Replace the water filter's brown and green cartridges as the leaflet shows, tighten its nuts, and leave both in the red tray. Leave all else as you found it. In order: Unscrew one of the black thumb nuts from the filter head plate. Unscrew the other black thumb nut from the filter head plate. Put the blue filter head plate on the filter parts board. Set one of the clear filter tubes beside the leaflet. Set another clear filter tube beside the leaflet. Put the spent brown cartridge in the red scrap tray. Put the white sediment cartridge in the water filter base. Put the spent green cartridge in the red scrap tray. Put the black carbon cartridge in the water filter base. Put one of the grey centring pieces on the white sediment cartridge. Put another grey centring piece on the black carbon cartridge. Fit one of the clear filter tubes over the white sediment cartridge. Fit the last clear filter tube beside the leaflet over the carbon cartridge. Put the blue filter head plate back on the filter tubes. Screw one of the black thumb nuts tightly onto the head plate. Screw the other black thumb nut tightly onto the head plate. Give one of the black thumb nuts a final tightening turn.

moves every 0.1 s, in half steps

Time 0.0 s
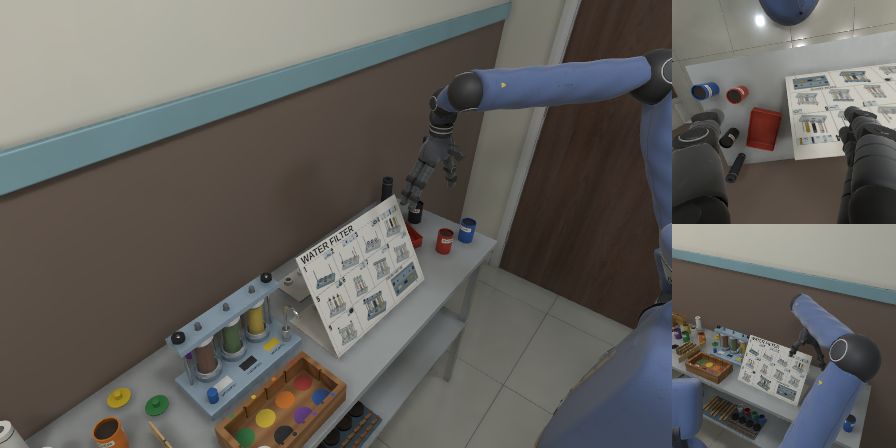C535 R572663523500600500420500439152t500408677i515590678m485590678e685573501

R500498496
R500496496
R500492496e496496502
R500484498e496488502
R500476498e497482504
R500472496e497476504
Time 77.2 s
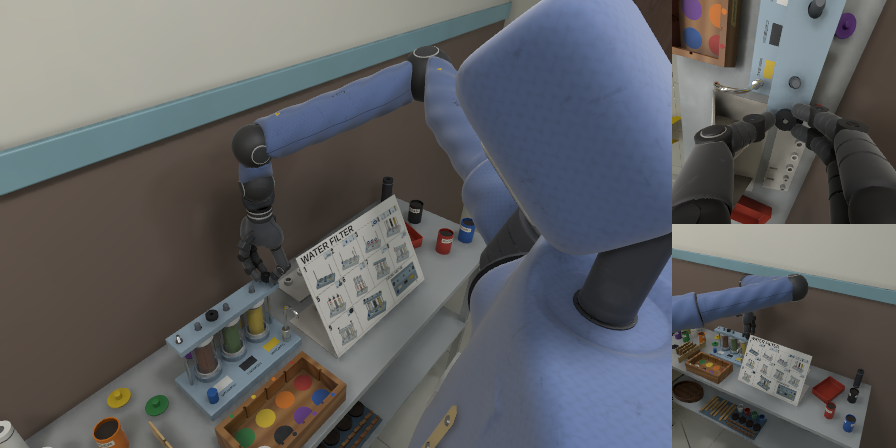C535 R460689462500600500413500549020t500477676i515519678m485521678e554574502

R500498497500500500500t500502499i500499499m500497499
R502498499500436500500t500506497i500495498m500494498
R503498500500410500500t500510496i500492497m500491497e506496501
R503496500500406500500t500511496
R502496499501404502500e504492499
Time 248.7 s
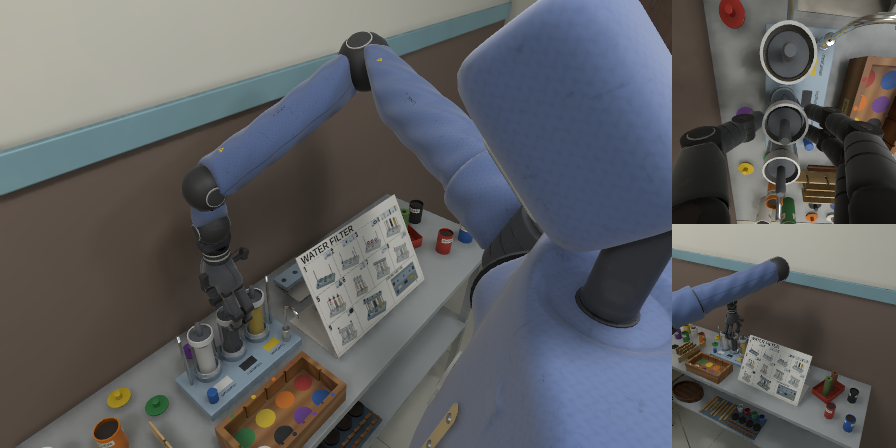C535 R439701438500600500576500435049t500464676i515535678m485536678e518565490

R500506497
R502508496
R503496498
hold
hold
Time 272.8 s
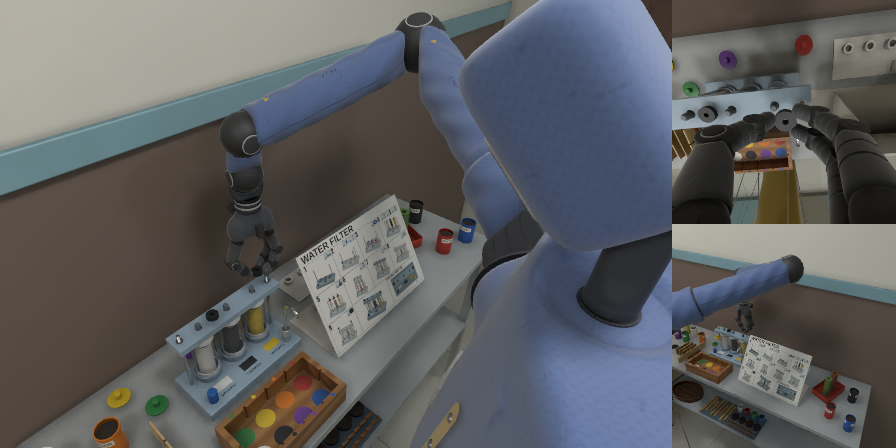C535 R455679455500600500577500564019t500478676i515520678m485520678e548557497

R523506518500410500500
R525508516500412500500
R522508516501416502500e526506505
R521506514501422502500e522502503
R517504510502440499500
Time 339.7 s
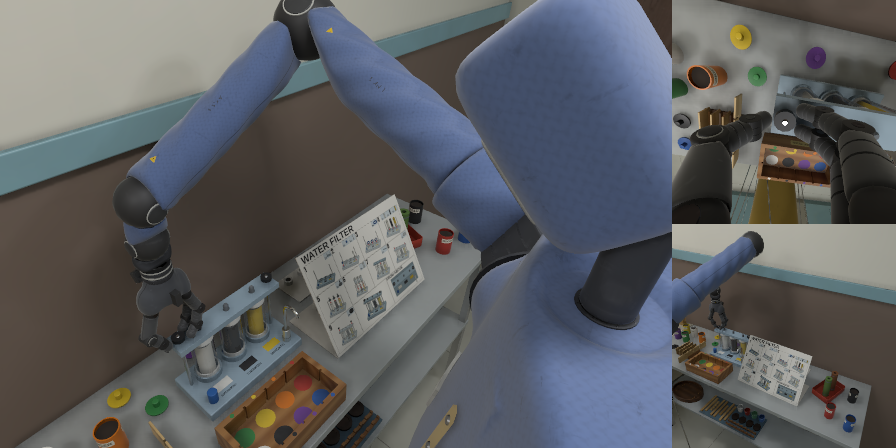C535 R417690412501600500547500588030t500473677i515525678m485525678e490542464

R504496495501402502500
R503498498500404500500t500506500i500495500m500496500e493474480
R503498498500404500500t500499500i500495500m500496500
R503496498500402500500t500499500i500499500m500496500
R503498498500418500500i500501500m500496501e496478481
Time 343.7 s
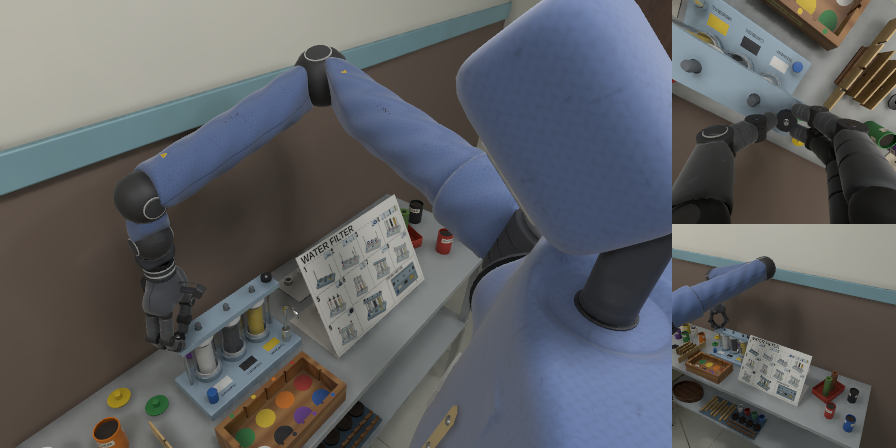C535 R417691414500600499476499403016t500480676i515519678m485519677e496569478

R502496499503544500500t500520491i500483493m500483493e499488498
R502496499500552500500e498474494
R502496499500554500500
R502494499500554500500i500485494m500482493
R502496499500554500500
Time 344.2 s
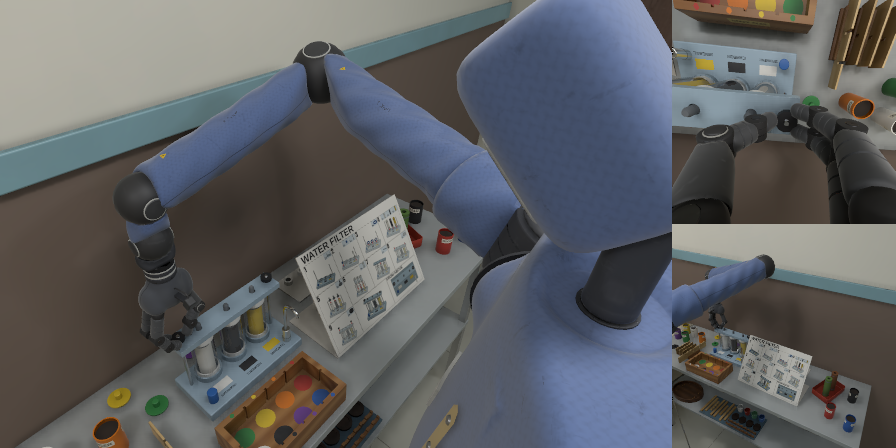C535 R418691413500600500434500425016t500480676i515517677m485520677e496567478

R502498499500488500500e500500500
hold
hold
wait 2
R500496497t500513495i500489496m500488496
R500494497t500503499i500497499m500497499
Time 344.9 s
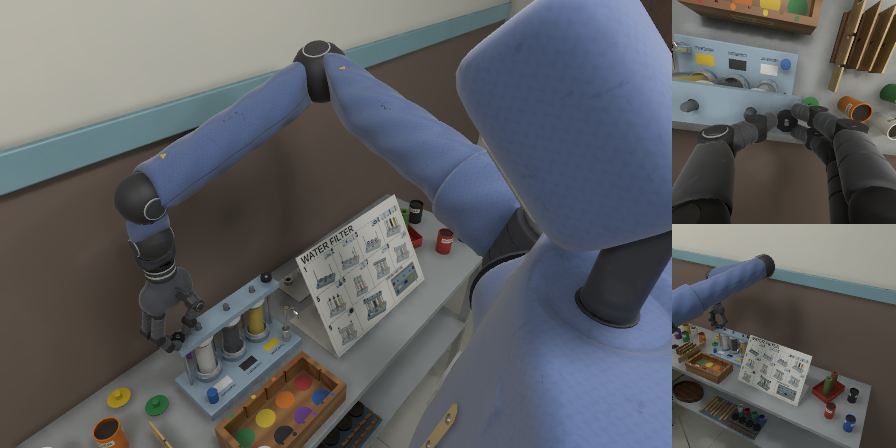C535 R418691413500600500442500419016t500481675i515518677m485519677e496567477

R502490499t500499500i500501500m500501500
R502488499t500498500i500502500m500502500
R500486497t500497500i500503500m500503500
R500480497500498500500t500495500i500504500m500503500
R504466499500492500500t500495500i500505499m500504500
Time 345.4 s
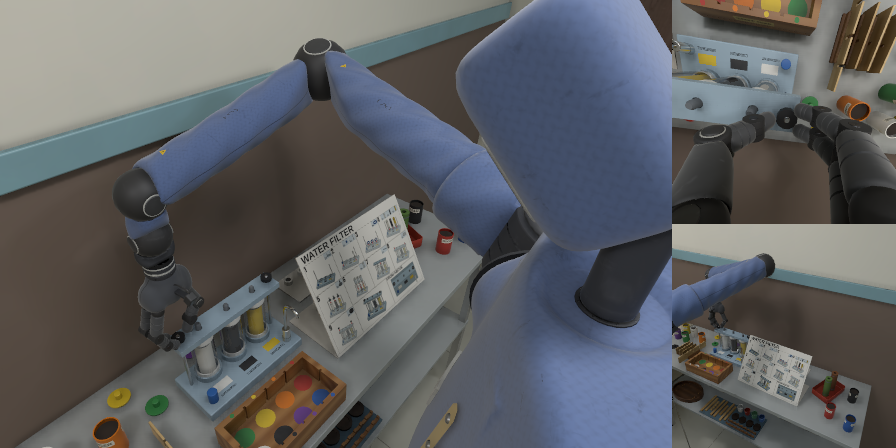C535 R418688414500600500442500418024t500477676i515523678m485524678e496565477

R509452506500484500500i500504500
R519454518500462500500t500498501
R530468530502438499500e539474518
R537484540502424499500e547474522
R540494543500416500500t500499500e551482524
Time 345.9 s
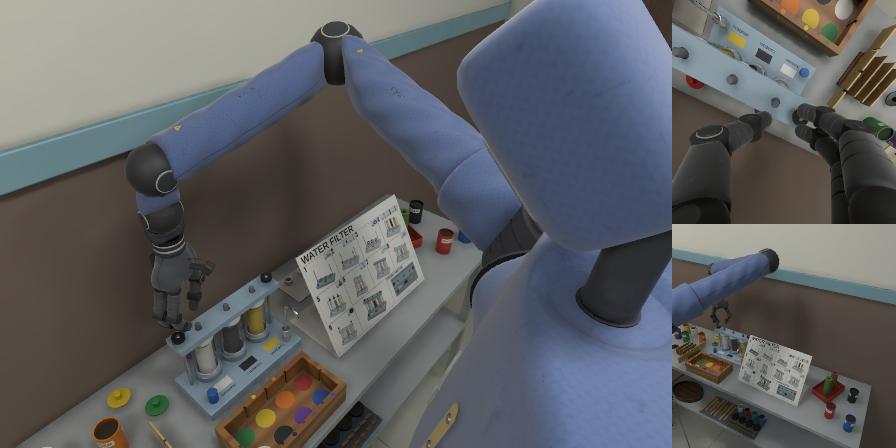C535 R423680419500600500475500403031t500473677i515526678m485527678e505558481

R540498543500414500500e551490524
R540498543500414500500e550492523
R540498543502414499500e550492523
R540498543503414500500e550494523
R540498543501414502500e550496520
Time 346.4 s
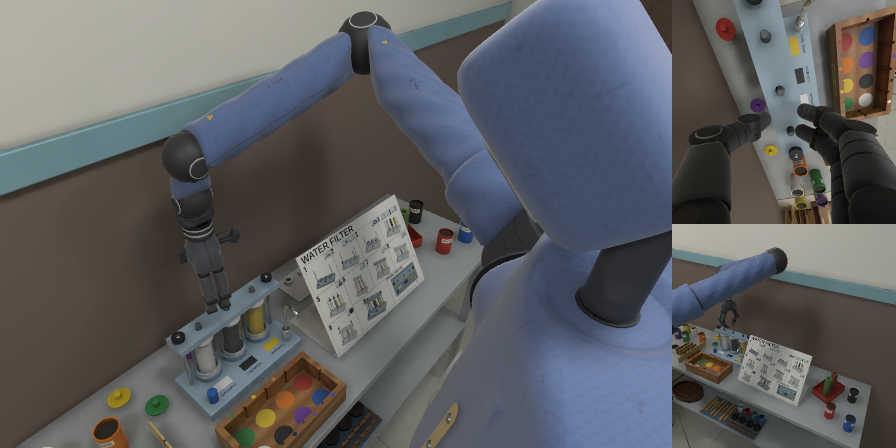C535 R434680433499600500560500420032t500472677i515527678m485527678e519554487

R542498543500414500500e552494519
R541498544502414499500e552496519
R538496544502414499500e548498517
R538498541500416500500e553498518
R538498541500418500500e552498516
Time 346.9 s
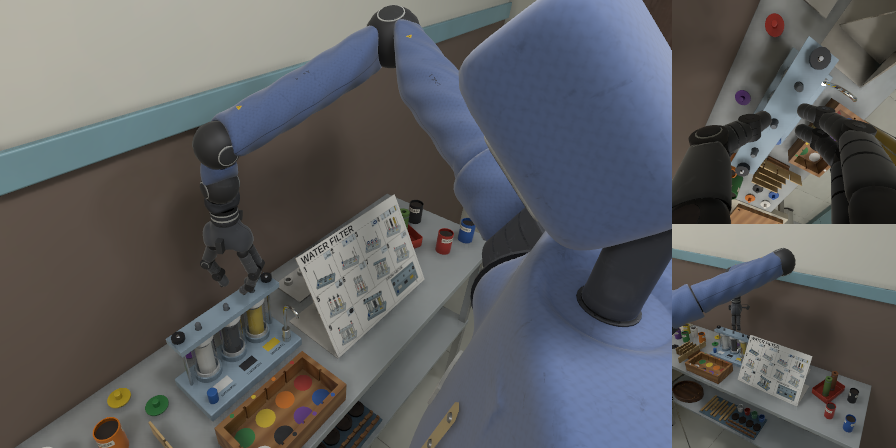C535 R445680446499600499599501488032t500472677i515526678m485527678e534552492

R540498543502416499500e552498516
R538498541502416499500e548500514
R538498541500418500500e550504513
R536498538500424500500e553528520
R532498533503432500500e547534520
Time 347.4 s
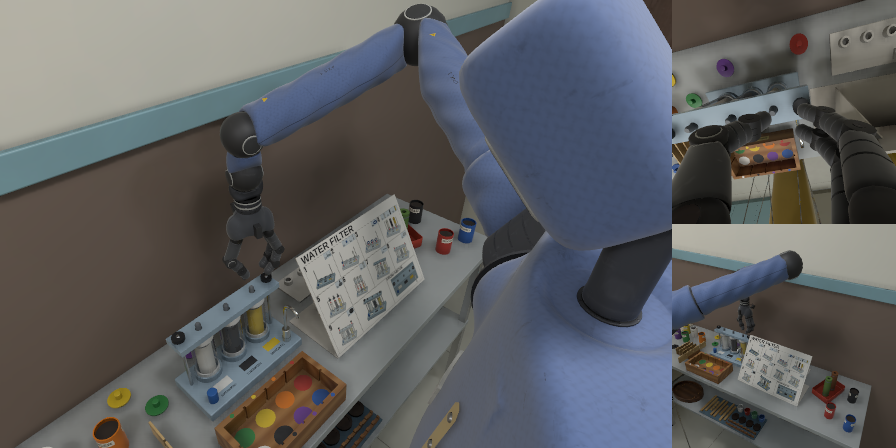C535 R455680458500600499579501561032t500472677i515526678m485527678e548554496

R524498525502450499500
R515496514502468499500
R507496502502484499500
hold
R500498497500500500500
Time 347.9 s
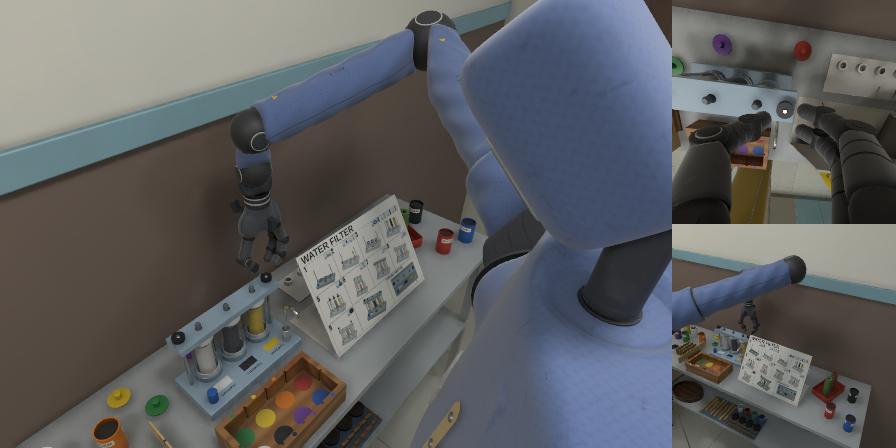C535 R459680462500600500560500580032t500472677i515527678m485527678e553556498

hold
hold
hold
hold
R501504494500478500500
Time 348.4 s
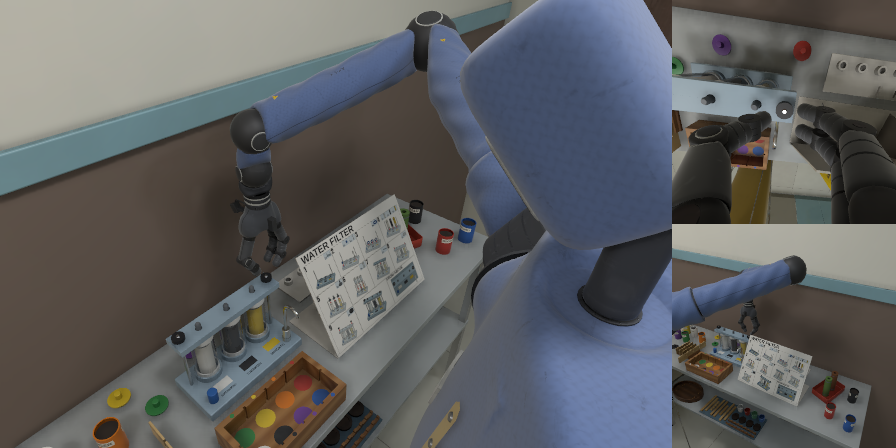C535 R459681462500600499560500580032t500472677i515527678m485527678e553556498

R502512496501452502500
R503520498501434502500e503526508
R503524498500424500500t500503500i500498500m500497500e499534508
R503524498500424500500t500504499i500497499m500498499e496524505
R502522496501430502500t500502500i500498500m500498500e497512502
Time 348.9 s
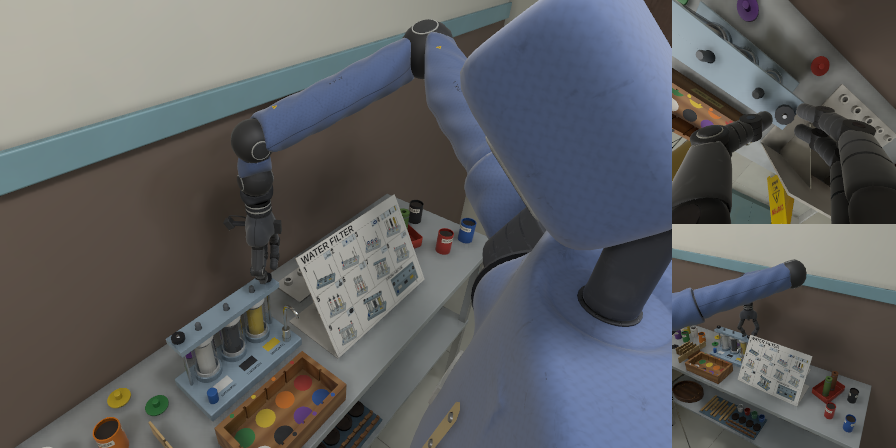C535 R459687462500600499504501600029t500474676i515525678m485525678e552560499

R502516496501444502500t500504499i500497500m500497500e498506501
R504510495500460500500t500502501m500498501
R502506496500480500500t500504500i500496500m500496500
R500504497t500498500i500496500m500496500
Rt500498500i500496500m500495500
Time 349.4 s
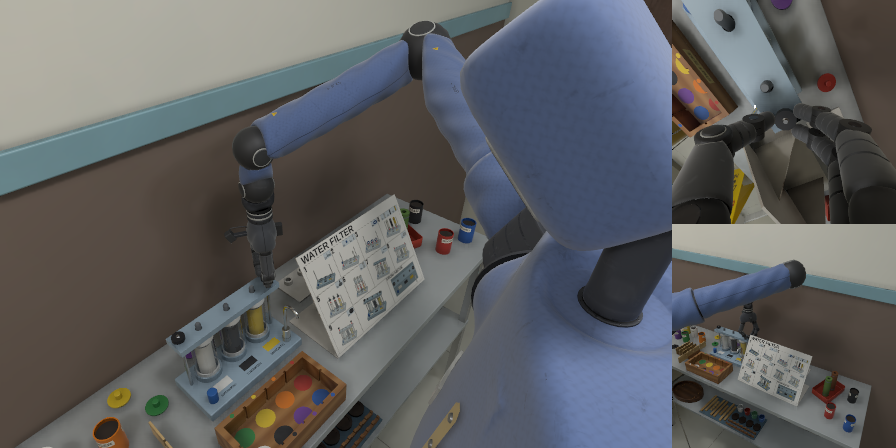C535 R459690462500600500472500596022t500476677i515521678m485521678e551561499

R502498499500500500500t500501500i500501500m500501500
R502498496t500507499i500497499m500497499
Rt500512496i500494497m500494497
R500498497500506500500t500514495i500490497m500490497
R500498497500540500500i500490497
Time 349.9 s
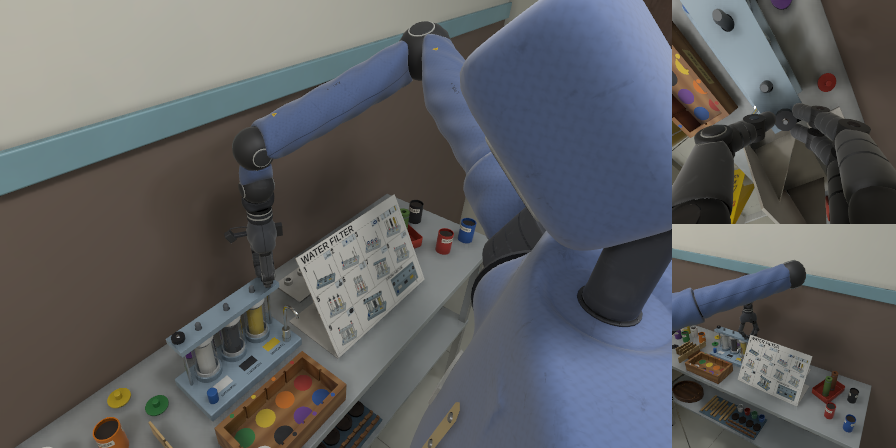C535 R459691462500600500474500597019t500478676i515520677m485520677e551561499

R499496498500576500500e502512503
R499496498500592500500
R499496498501594502500m500491497
R499496498501594502500e505514504
R499496498500594500500
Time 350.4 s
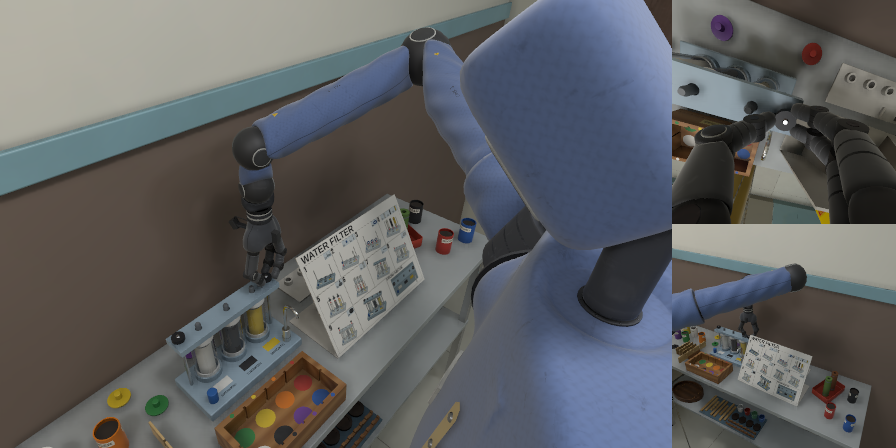C535 R459690462500600500552500585018t500478676i515518677m485519678e552564500

R499496498500594500500
R500496500500594500500e501512502
R500496500500594500500
R500496500502594499500
R500496500502594499500e502512503
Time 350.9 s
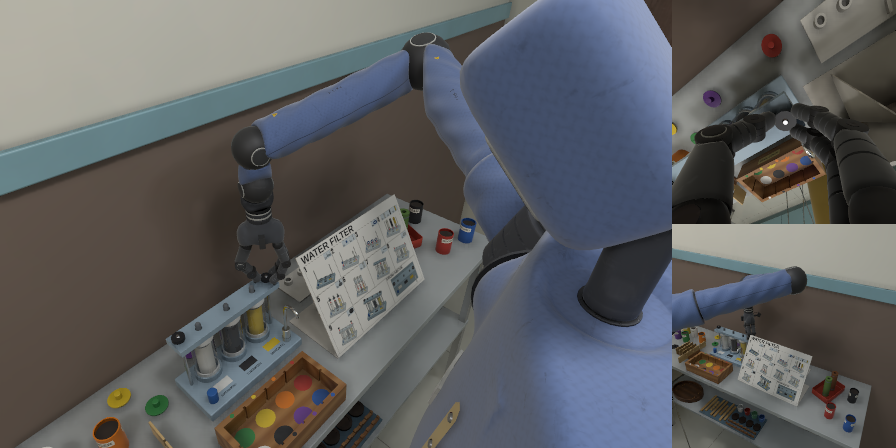C535 R459690462500600500599500513018t500478676i515518677m485519678e552567500

R500496500500594500500
R500496500501572502500
R500496500501536502500
hold
hold
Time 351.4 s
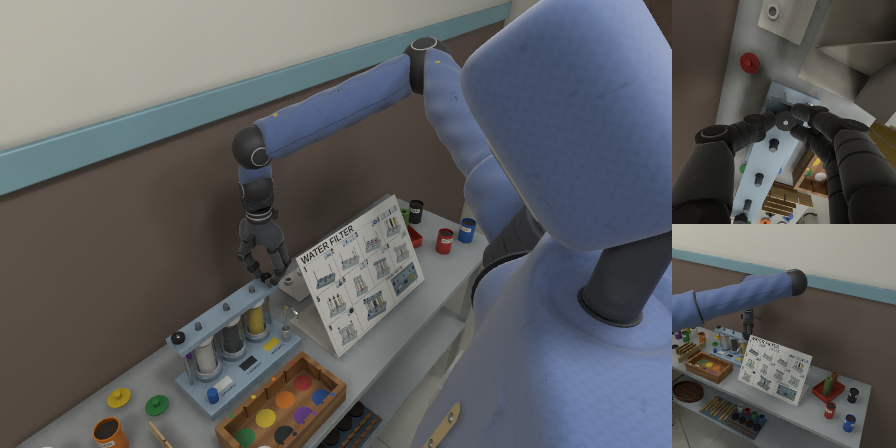C535 R459691462500600500592500462018t500478676i515519678m485519678e553569501

R502496499500522500500t500515494i500489496m500488496e503498500
R502496499500544500500t500520491i500485494m500484494
R503496500502554499500t500521491i500484494
R503496500500556500500t500521491m500483493
R502496499500554500500t500519492i500485494m500484494
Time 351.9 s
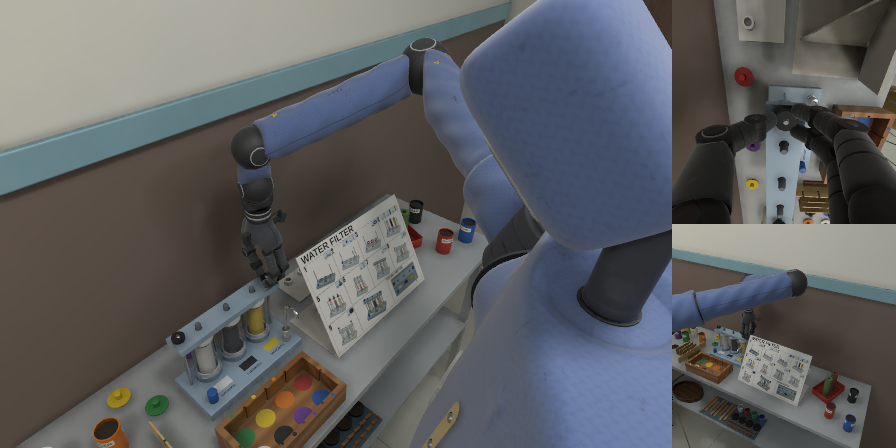C535 R459691463500600500572500430017t500480676i515518677m485519678e553570501

R503496500500554500500t500521491i500483493m500482493e503502500
R502496499500556500500
R503496498502556499500
R503496498502554499500
R503496498501554502500t500518492i500485494m500484494
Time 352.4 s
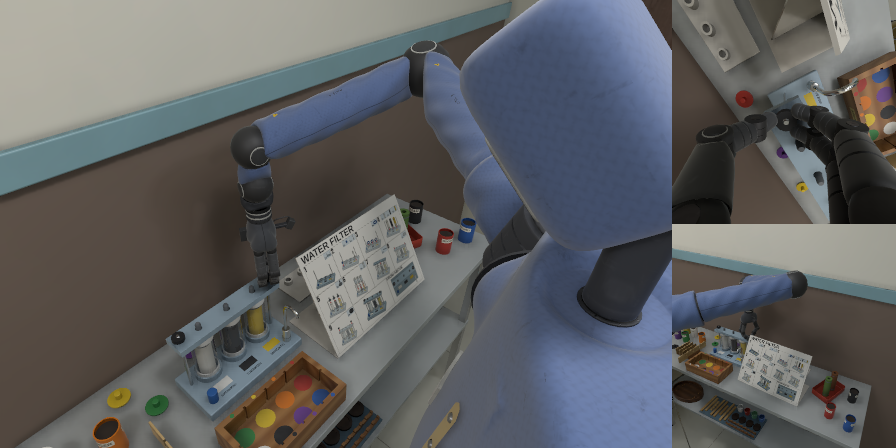C535 R459691463501600500528500404016t500480676i515518677m485519678e553572501

R503496498501554502500t500520491i500483493m500482493e507506502
R503496498500556500500
R502496499500556500500
R503496498500554500500t500518493i500485495m500484494
R503496498502554499500t500515494i500487495m500487495e504504502
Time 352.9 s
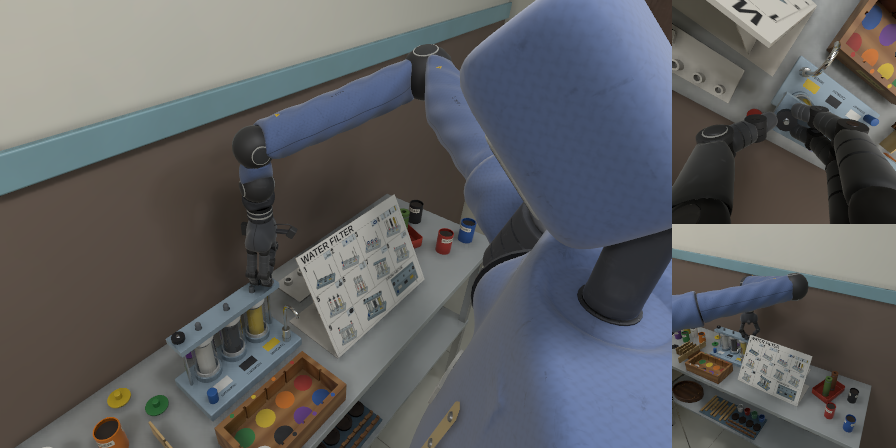C535 R459691463500600499476499403016t500480676i515518677m485519678e554574502

R503496498502556499500t500517493i500486495m500485494
R502496496500556500500t500519492i500484494m500483493
R503496498500554500500t500520491i500483493m500482493e507504502
R503494498500554500500
R502494496502556499500
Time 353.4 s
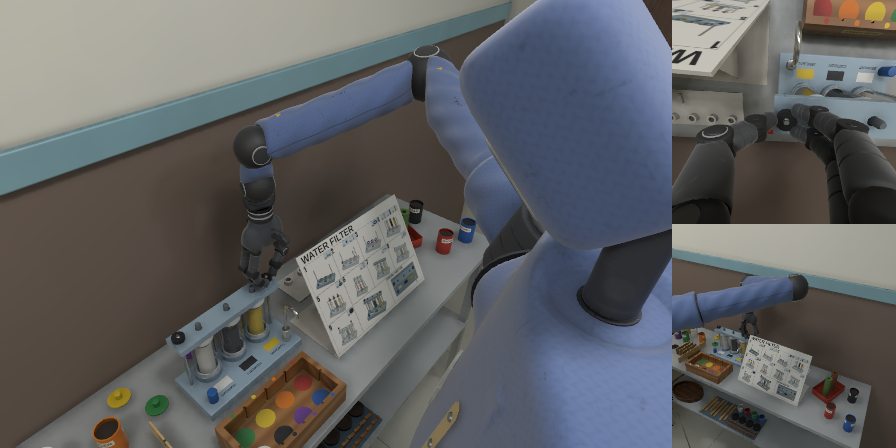C535 R460691463500600499435500424016t500480676i515518677m485519677e555574502

R500496497502556499500
R500496497500556500500e499490498
R500494497501556502500e496476495
R500494497503554500500
R500494497500554500500
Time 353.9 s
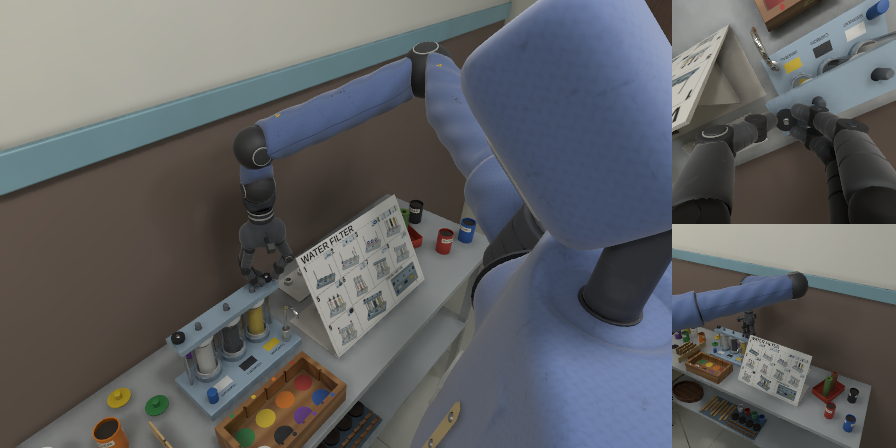C535 R460691462500600500404500472016t500480676i515518677m485519677e554572502

R500494497500556500500e504506502
R502494499500556500500
R500494497500554500500
R500494497500540500500e503500500
R502494499502526499500
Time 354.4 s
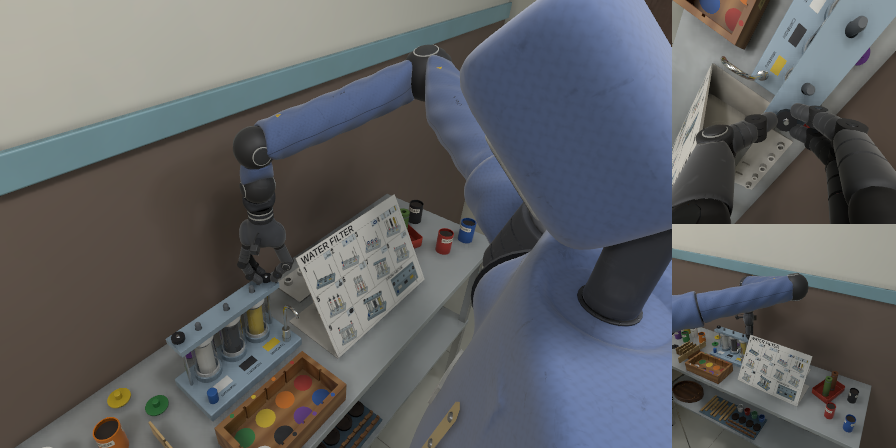C535 R460691462500600499401500516015t500480676i515517677m485519677e554573502

R502494499502520499500
R502494499500520500500
R502496499500494500500
hold
hold
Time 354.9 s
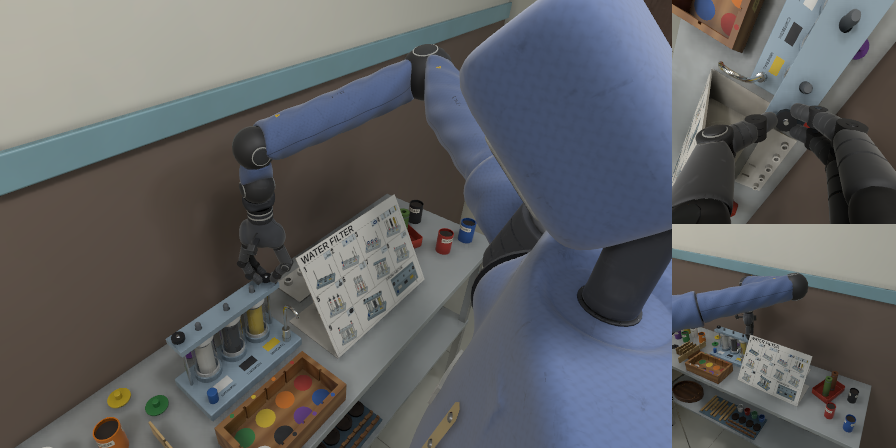C535 R460691462500600499403500523015t500480676i515517677m485519677e554573502

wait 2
Rt500511496i500491497m500490497
R500492497t500501500i500499500m500499500
R502490496t500499500i500501500m500501500
R503488498t500498500i500502500m500502500
R502484499t500497499i500503499m500503499
